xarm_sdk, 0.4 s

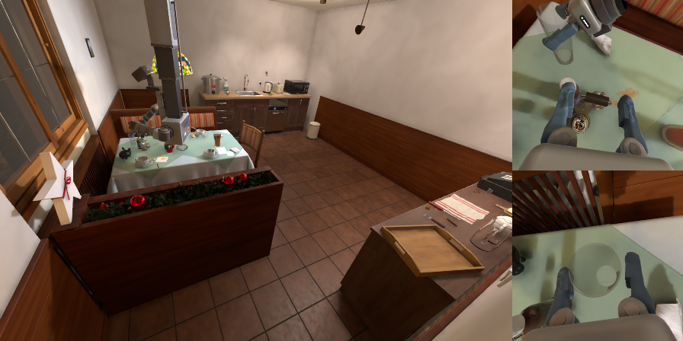R 587 -273 111, 62 40 -68, 54 -84 0, 72. L 436 -202 146, 36 -66 -66, -88 -48 0, 60. Base. Camera -593 1733 1028, -8 -84 -54, -100 4 9
right.set_servo_cartesian([587.2, -272.6, 111.3, -179.8, -47.4, 32.2])
right.set_gripper_position(850)
left.set_servo_cartesian([436.5, -201.9, 145.9, 179.9, -48.8, -61.3])
left.set_gripper_position(708)
base.move(0.0, 0.0, 0.0)

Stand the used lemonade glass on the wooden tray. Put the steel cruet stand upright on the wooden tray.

right.set_servo_cartesian([591.2, -269.7, 104.2, -179.9, -47.5, 32.2])
left.set_servo_cartesian([438.3, -206.0, 140.8, 180.0, -48.9, -61.3])
